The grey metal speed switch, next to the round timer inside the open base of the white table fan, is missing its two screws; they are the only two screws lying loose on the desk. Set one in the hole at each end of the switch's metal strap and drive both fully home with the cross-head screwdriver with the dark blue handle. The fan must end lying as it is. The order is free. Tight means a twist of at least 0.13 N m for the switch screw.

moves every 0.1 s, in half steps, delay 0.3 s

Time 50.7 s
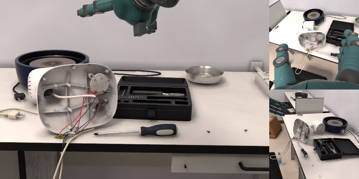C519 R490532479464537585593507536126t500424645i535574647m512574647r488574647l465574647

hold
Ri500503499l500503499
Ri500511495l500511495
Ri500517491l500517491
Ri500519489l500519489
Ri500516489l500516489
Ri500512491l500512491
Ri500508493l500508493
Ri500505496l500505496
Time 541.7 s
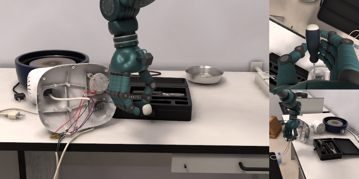C519 R501592498513598483413503450024t500477645i535519646m512519646r488518646l465516646

R503500505485506525500
R503500505487506525500
R505500505487506523500l500491497
R503500505485506523500
R503502505485506523500
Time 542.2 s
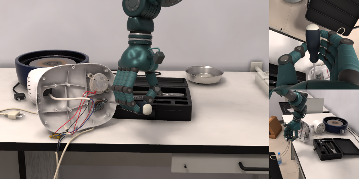C519 R502592499492596472413480456024t500477645i535519646m512519646r488518646l465516646

R503502505487506523500
R503502505487506523500
R503502505487506523500
R503502505487506523500
R503502505487506523500
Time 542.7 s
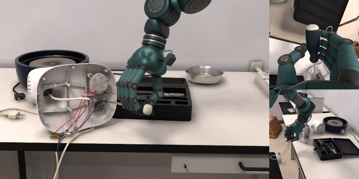C519 R502592499471587461417456465024t500477645i535519646m512519646r488518646l465516646

R503502505485506523500
R503504505485504525500
R503504505487504525500
R503504503487506523500
R501502502487506523500
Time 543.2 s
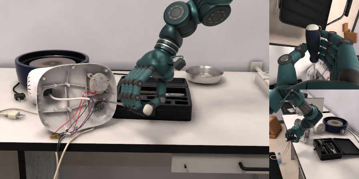C519 R503592499454576454425439474024t500477645i535519646m512519646r488518646l465516646

R501502504485506523500
R503504505485506523500
R503504503487506523500
R501504502487506523500
R501504502487506523500
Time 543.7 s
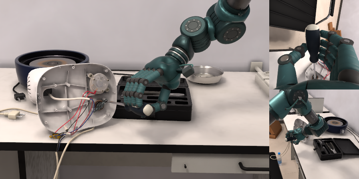C519 R503593499438560449438423485024t500477645i535519646m512519646r488518646l465516646

R501504502487506523500
R501504502487506523500
R501504502487504523500
R501504502487504523500
R501504504492504514500
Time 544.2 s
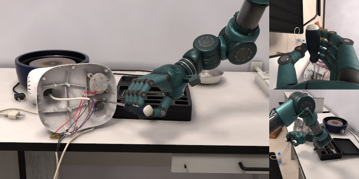C519 R504593499425540447454411497024t500477645i535519646m512519646r488518646l465516646

hold
R499500502499500502500
R499500502
hold
hold
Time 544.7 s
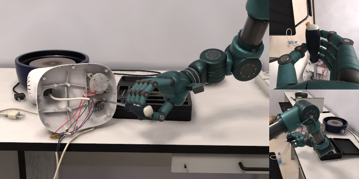C519 R504594499420529447464407504024t500477645i535519646m512519646r488518646l465516646

hold
R500498500
R502498499
R503498497
R503498497501498498500
R501496498508496488500
R498496499515494477500
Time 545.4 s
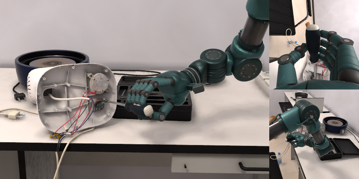C519 R504594499420529447464407504024t500477645i535519646m512519646r488518646l465516646

R496494499516492471500
R496494499517492469500
R496494499519492470500
R496494499519492470500
R496494499519492470500
